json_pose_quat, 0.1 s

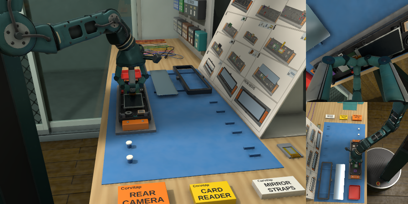R 197 296 41, 0 0 -100, -49 -87 0, 1, tips 0 -9 137, 7 4 137, -8 4 137. Base. Camera 594 -423 370, -37 83 -41, 92 40 -2
{"arm": {"position": [0.197, 0.296, 0.041], "rotation": [0.001, 0.967, -0.256, 0.000], "gripper": 0.001, "thumb": [0.000, -0.009, 0.137], "index": [0.007, 0.004, 0.137], "middle": [-0.008, 0.004, 0.137]}, "base": [0.000, 0.000, 0.000]}

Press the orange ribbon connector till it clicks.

{"arm": {"position": [0.197, 0.296, 0.036], "gripper": 0.000, "thumb": [0.000, -0.007, 0.136], "index": [0.005, 0.003, 0.135], "middle": [-0.005, 0.003, 0.135]}}
